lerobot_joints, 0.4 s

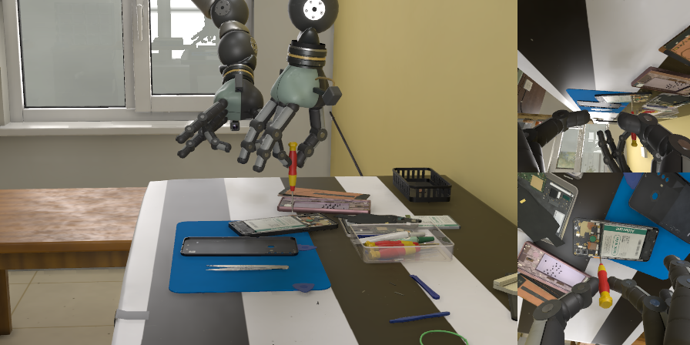R joints 85 -8 -108 77 -70 6 -33, 430 124 806, -11 4 -99, -86 -50 8, 5, tips 0 -13 144, 23 78 145, 0 10 146, -23 78 145. L joints 74 81 -117 112 -31 24 -64, 349 270 789, 0 -71 -71, 100 0 0, 29, tips 0 24 129, 23 -102 129, 0 -23 131, -23 -103 129. Torso joints 727. Base. Camera 321 -1054 1051, 4 97 -22, 100 -4 0
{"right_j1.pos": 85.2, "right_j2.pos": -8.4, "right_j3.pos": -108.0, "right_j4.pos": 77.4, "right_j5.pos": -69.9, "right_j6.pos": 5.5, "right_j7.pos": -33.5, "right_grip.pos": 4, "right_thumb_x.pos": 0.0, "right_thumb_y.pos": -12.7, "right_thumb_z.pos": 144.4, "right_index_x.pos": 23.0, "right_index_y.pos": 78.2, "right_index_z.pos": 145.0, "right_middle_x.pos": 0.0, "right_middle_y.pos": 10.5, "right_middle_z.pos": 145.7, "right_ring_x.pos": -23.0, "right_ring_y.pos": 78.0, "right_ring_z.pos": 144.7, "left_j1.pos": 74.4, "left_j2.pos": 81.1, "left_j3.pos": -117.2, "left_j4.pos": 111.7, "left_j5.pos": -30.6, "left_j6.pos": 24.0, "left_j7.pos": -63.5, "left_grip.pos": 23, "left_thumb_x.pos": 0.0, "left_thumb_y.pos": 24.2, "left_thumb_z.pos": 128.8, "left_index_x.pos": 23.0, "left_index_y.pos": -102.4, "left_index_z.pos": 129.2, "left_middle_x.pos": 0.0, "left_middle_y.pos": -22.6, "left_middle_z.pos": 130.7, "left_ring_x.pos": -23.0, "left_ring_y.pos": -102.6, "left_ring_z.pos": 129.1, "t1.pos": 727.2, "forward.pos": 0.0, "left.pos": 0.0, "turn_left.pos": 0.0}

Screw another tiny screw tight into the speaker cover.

{"right_j1.pos": 84.2, "right_j2.pos": -7.2, "right_j3.pos": -106.7, "right_j4.pos": 78.3, "right_j5.pos": -69.8, "right_j6.pos": 3.1, "right_j7.pos": -22.9, "right_grip.pos": 0, "right_thumb_x.pos": 0.0, "right_thumb_y.pos": 5.5, "right_thumb_z.pos": 135.6, "right_index_x.pos": 23.0, "right_index_y.pos": 77.9, "right_index_z.pos": 145.1, "right_middle_x.pos": 0.0, "right_middle_y.pos": -20.4, "right_middle_z.pos": 127.4, "right_ring_x.pos": -23.0, "right_ring_y.pos": 78.3, "right_ring_z.pos": 144.6, "left_j1.pos": 74.4, "left_j2.pos": 81.1, "left_j3.pos": -117.3, "left_j4.pos": 111.7, "left_j5.pos": -30.6, "left_j6.pos": 24.0, "left_j7.pos": -63.6, "left_grip.pos": 23, "left_thumb_x.pos": 0.0, "left_thumb_y.pos": 24.1, "left_thumb_z.pos": 128.8, "left_index_x.pos": 23.0, "left_index_y.pos": -101.6, "left_index_z.pos": 130.0, "left_middle_x.pos": 0.0, "left_middle_y.pos": -22.7, "left_middle_z.pos": 130.7, "left_ring_x.pos": -23.0, "left_ring_y.pos": -102.6, "left_ring_z.pos": 129.2, "t1.pos": 726.8, "forward.pos": 0.0, "left.pos": 0.0, "turn_left.pos": 0.0}
